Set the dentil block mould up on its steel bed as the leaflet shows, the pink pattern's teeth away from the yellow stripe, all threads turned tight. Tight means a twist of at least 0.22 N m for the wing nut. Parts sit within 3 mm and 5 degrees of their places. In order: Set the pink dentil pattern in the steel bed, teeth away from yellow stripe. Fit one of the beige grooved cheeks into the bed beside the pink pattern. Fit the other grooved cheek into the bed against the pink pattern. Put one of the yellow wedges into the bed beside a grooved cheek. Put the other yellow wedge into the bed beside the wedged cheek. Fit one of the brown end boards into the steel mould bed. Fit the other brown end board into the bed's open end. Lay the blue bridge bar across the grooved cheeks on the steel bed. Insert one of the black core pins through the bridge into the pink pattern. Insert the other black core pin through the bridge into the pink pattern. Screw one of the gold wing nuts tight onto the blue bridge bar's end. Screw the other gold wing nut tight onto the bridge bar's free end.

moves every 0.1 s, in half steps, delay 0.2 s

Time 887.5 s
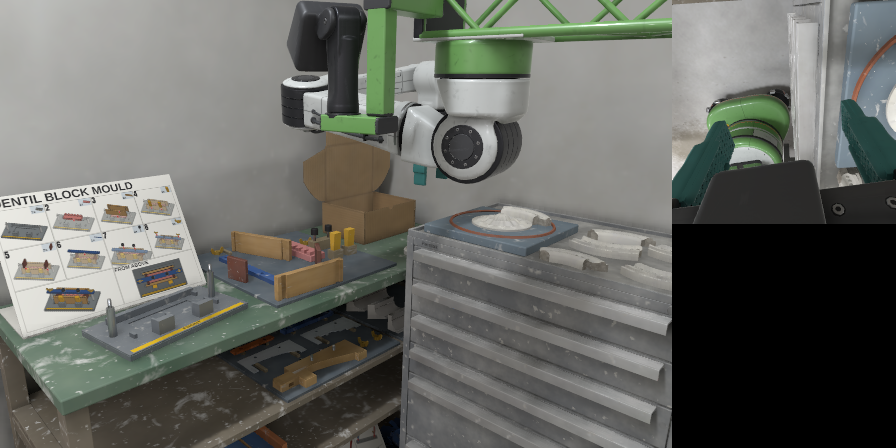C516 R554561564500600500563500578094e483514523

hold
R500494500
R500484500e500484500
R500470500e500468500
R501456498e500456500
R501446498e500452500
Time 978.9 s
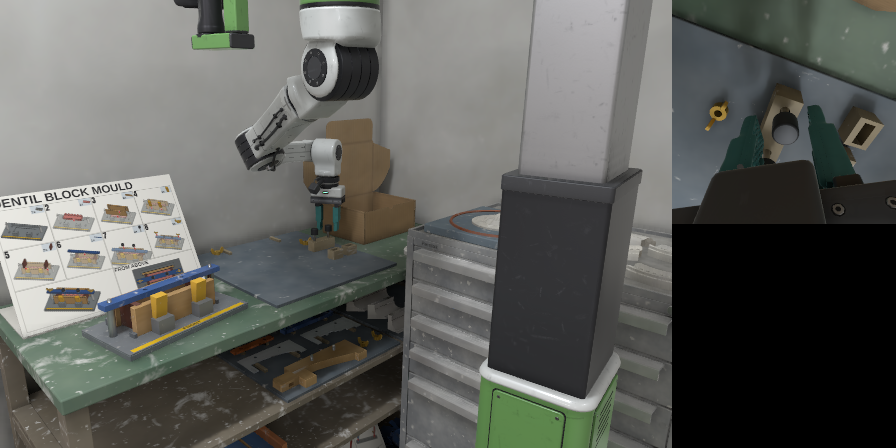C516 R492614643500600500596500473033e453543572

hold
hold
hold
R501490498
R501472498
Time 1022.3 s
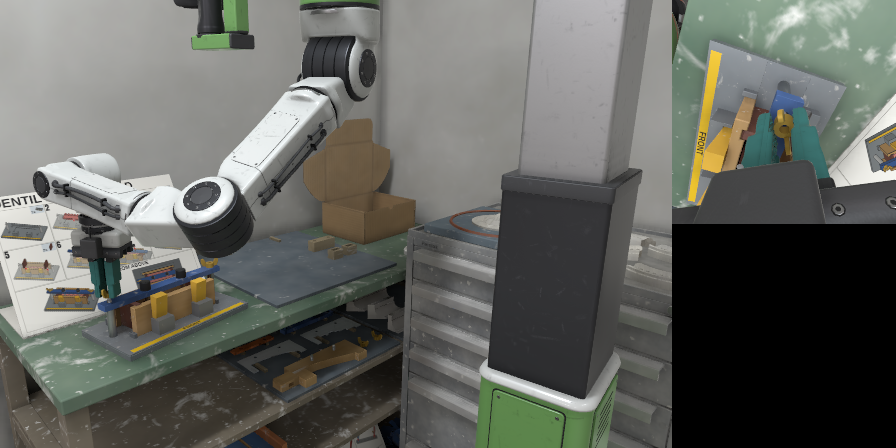C516 R387605494500600500401500513017e453552444

R500504500
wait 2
R500502500500550500500e492480490
R500502500500600500500
R500502500500622500500e481456478
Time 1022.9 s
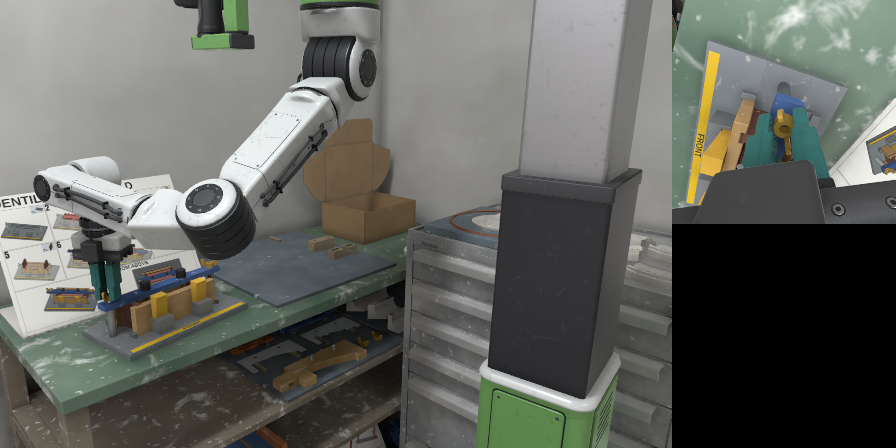C516 R387605494500600500401500516017e452551443

R500502500500622500500
R500502500500624500500e481456483
R500502500499624502500
R500502500499624502500
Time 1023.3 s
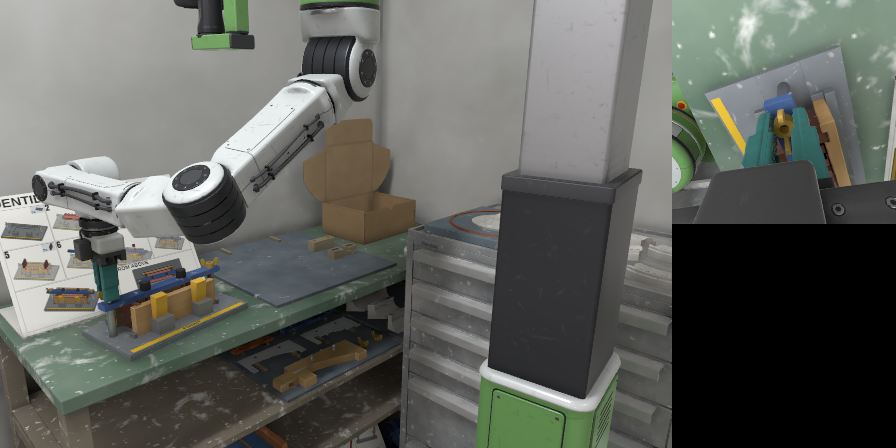C516 R387605494500600500448500585017e449542439

R500502500500624500500e484464491
R500502500500622500500
R500502500500622500500e484462493
R500502500500624500500
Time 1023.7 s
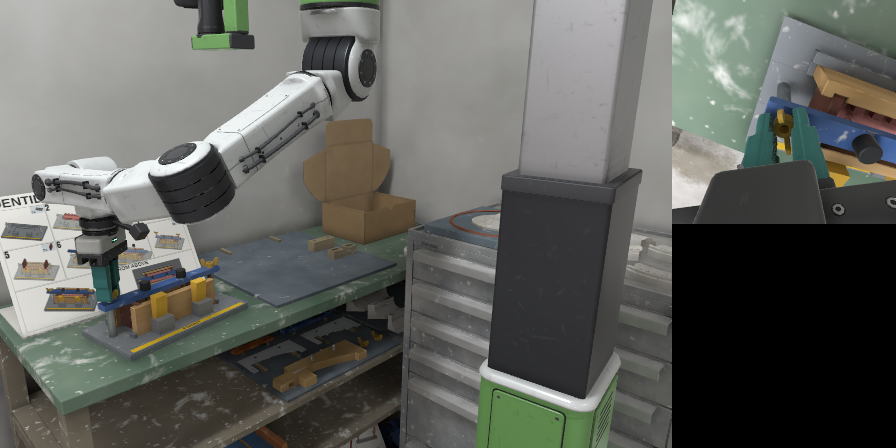C516 R387605494500600500534500594017e446534437

R500502500500616500500
R500502500500574500500
hold
R500502500500506500500
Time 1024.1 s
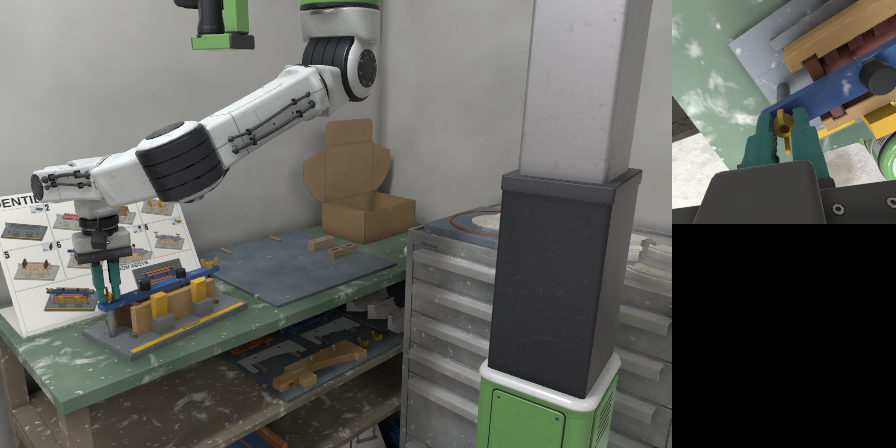C516 R387605494500600500592500539017e443529436

hold
hold
R500502500500498500519
hold
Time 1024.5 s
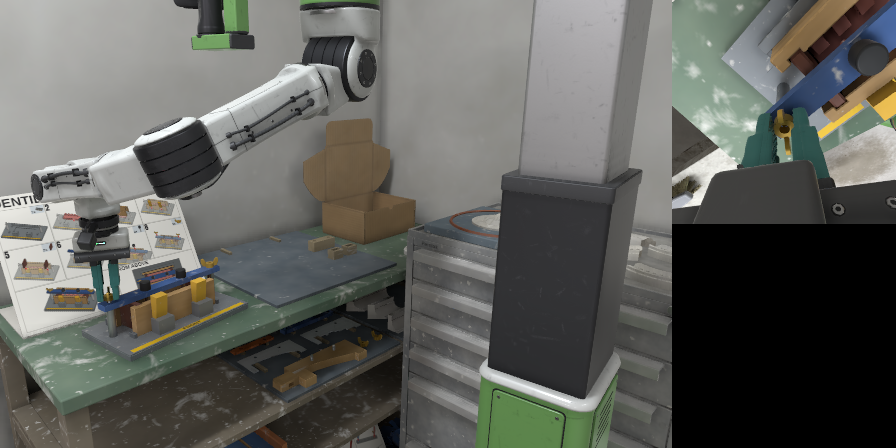C516 R387605494500600500594500533017e443528436

hold
hold
hold
hold
R500492500
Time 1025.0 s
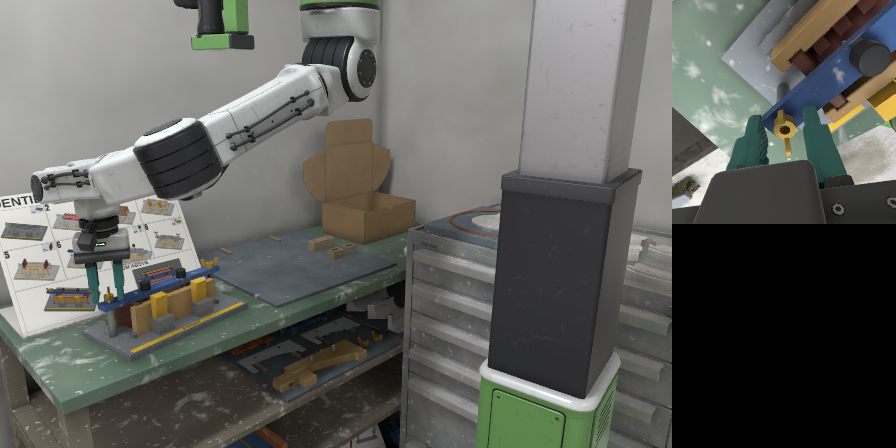C516 R387606494500600500594500533036e443529436

R500482500e497486497
R498480484e502480490
R498488455
R488496444
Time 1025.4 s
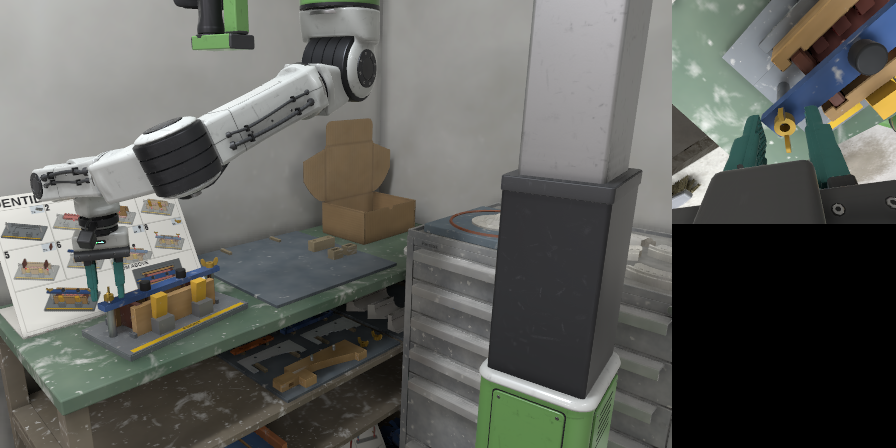C516 R387604494500600500594500533036e443526435

R472500461
R457500494
R449500525
R461500553
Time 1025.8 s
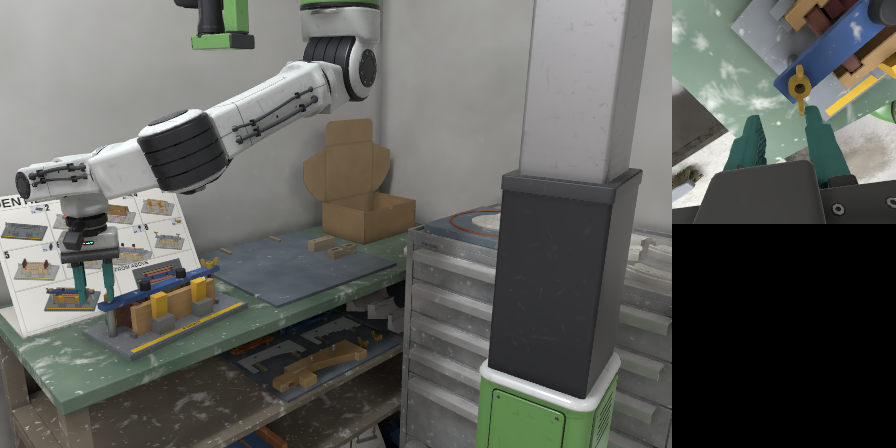C516 R383603485501600500594499533036e444526434

R481500571
R506500564e473500525
R531500543
R545500507
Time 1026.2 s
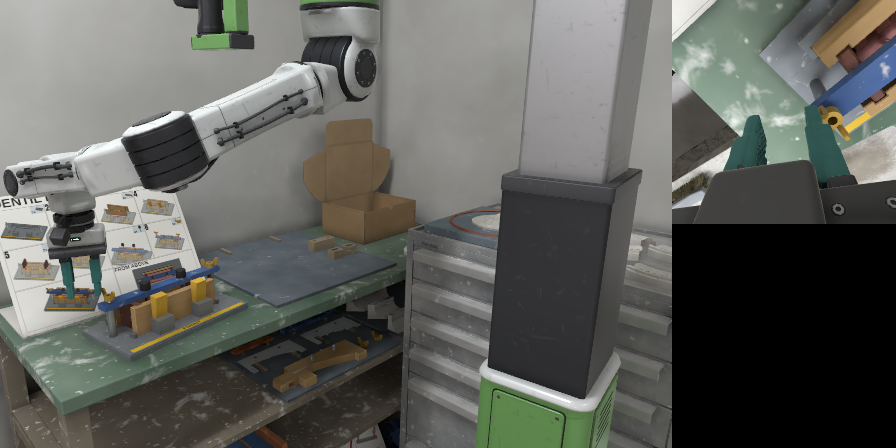C516 R377603496501600500594499533036e436526442

R551500475
R542500446
R522500431
R494500436
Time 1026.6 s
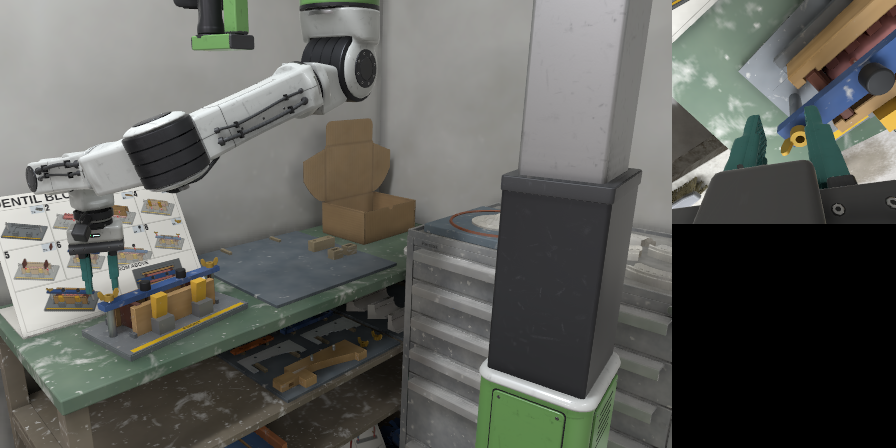C516 R385603496500600500594500533036e442527436

R469500457
R455500493e475492517
R449500525
R460500554
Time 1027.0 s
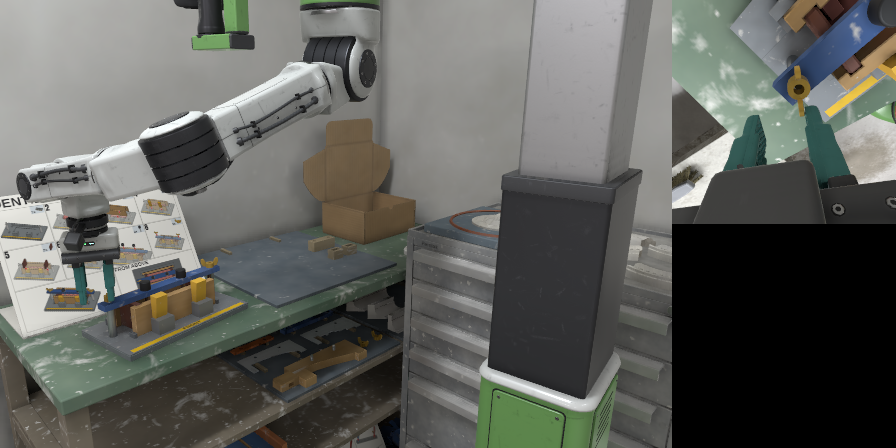C516 R383603485501600500594499534036e444526434

R481500571
R505498566
R531498543
R545500507
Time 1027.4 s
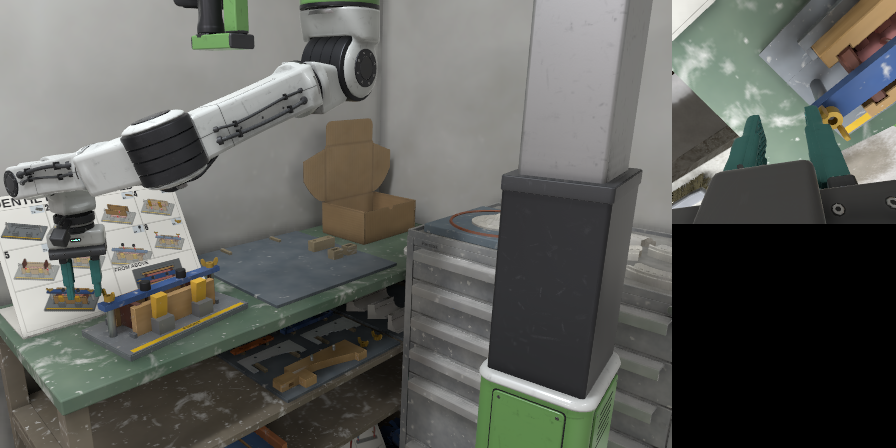C516 R377603496501600500594499533036e436527442

R551500475e539496463
R540500446e547490455
R521500428
R495500434
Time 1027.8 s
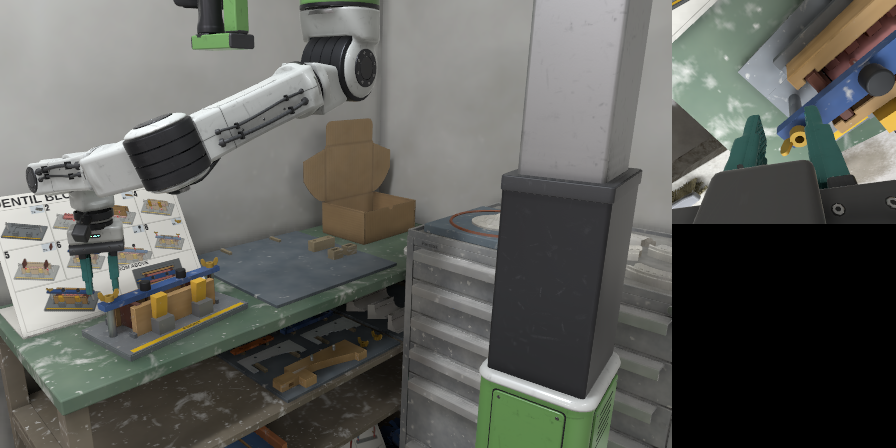C516 R385603496500600500594500533036e442526436

R471500458
R455500493
R448500527
R460500554
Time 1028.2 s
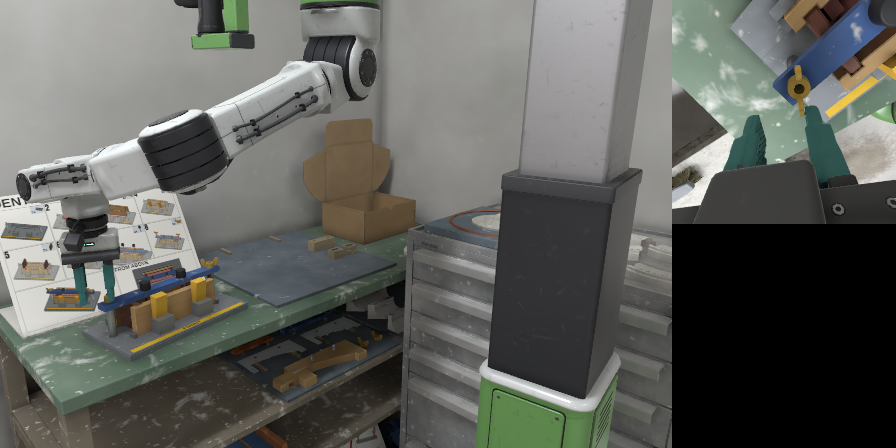C516 R383603485501600500594499534036e444526434

R480500570e459500538
R506500564e473500525
R531498543
R547498508
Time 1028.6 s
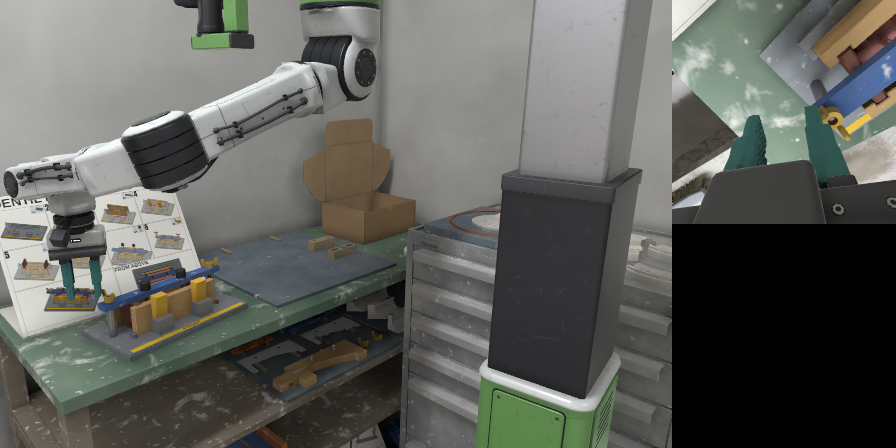C516 R377604496501600500594500533036e435526442

R551500475
R542502446
R520502430
R494500436
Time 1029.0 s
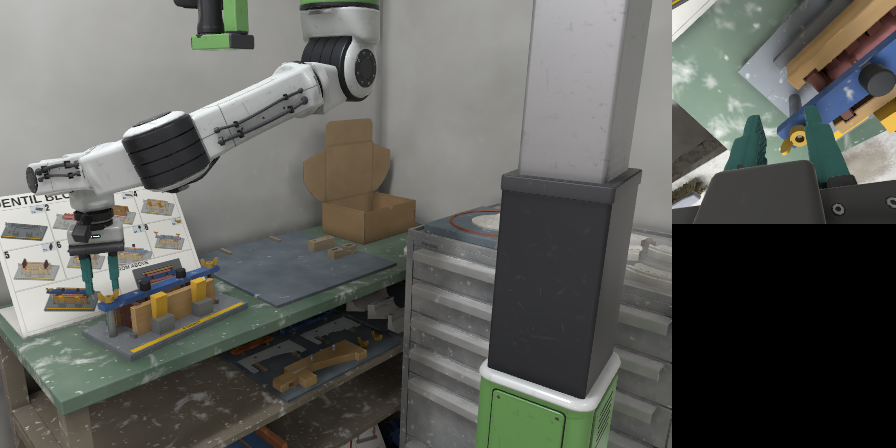C516 R386603496500600500594500533036e442527436

R469498457e500488496
R456498491
R449500525
R460500554
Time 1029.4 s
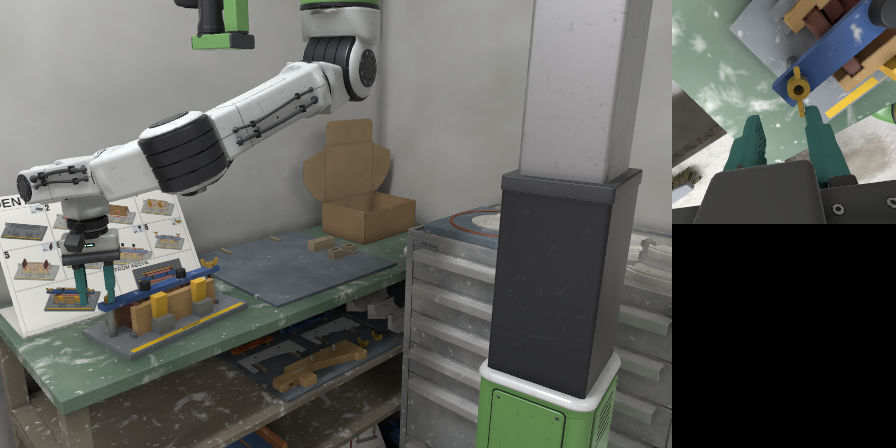C516 R383604485501600500594499534036e443525434

R480500570
R506500564
R531500543
R547500508e520500480
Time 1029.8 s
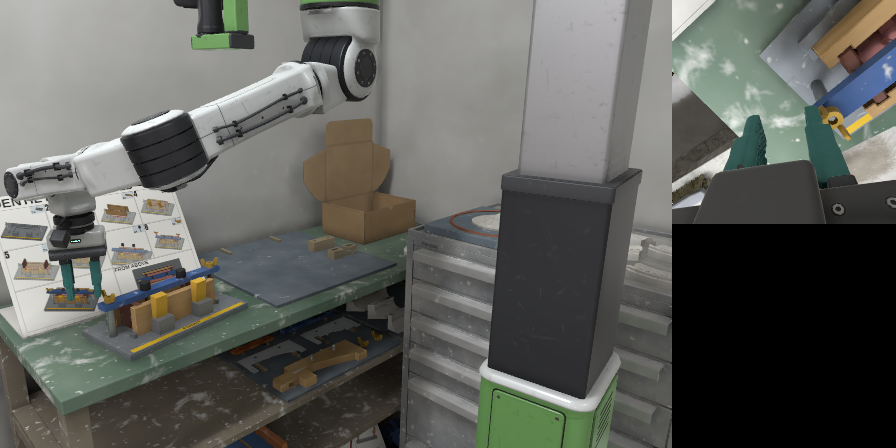C516 R377604496501600500594499533036e436527442

R551500475e537494462
R540500446e547492455
R520500430e548492458
R506500457
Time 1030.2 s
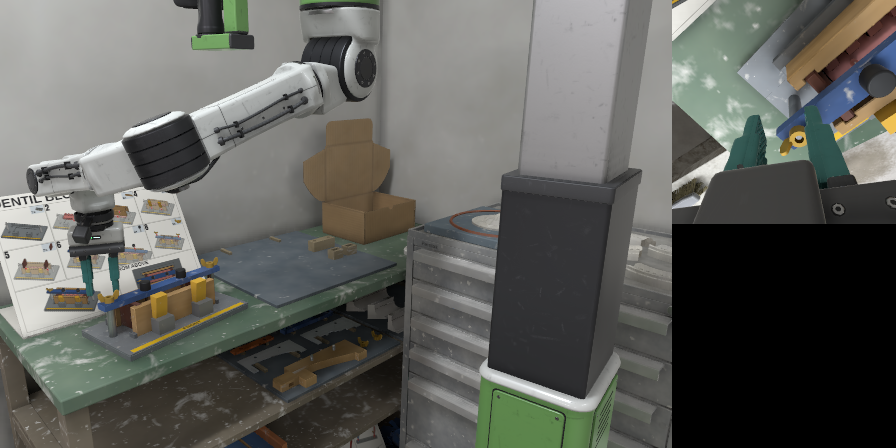C516 R385604496500600500594500533036e442526436

R502500514
R502504545
R501514531
R501516507
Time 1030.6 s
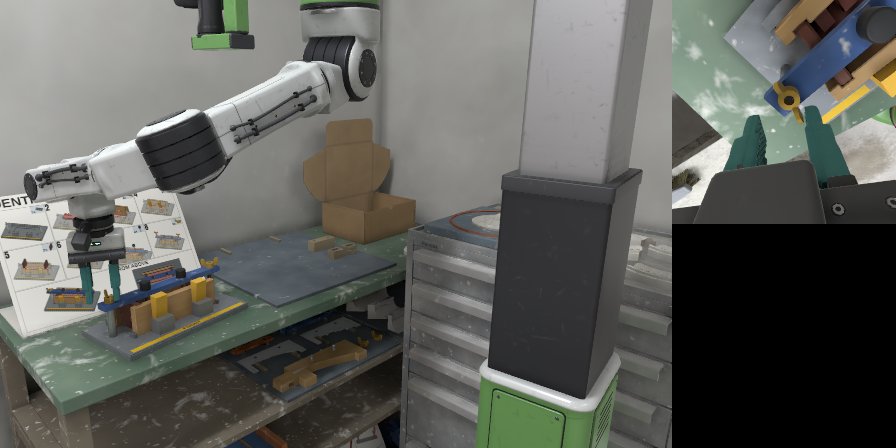C516 R387604492500600500594500533036e443526435

hold
hold
hold
R500500500500500500464
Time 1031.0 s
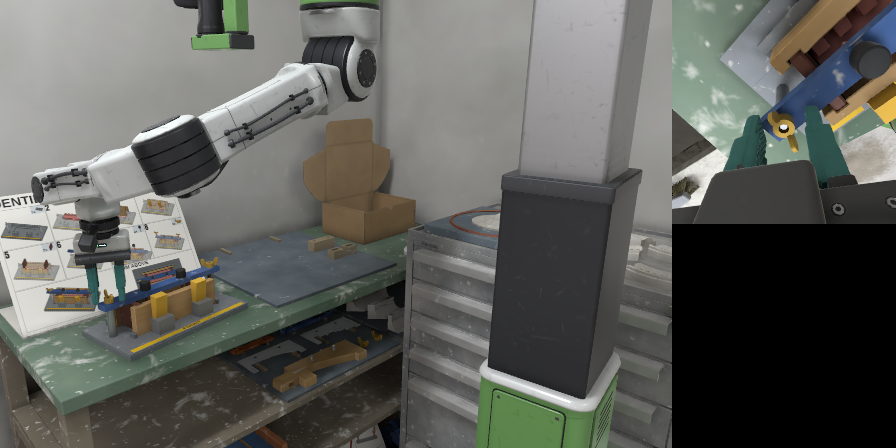C516 R387607494500600500594500533036e442528436

hold
hold
hold
hold
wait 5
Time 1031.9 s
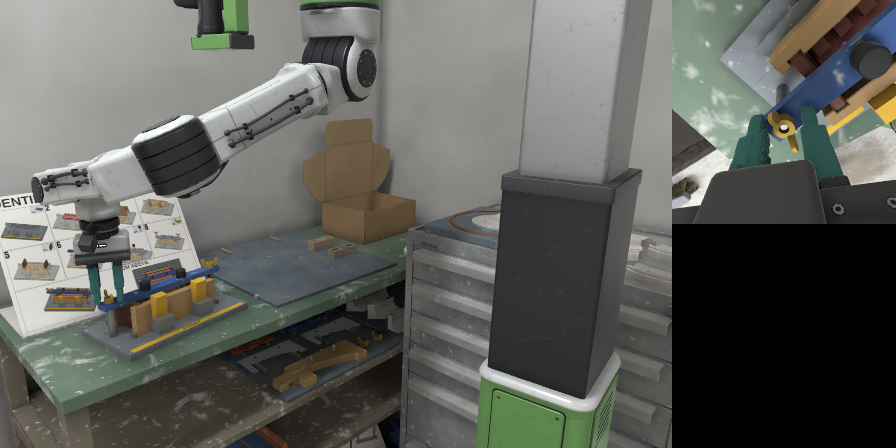C516 R387607494500600500594500533021e442528436

hold
hold
R500498500500522500500
R500498500500562500500
R500498500500592500500e490474498
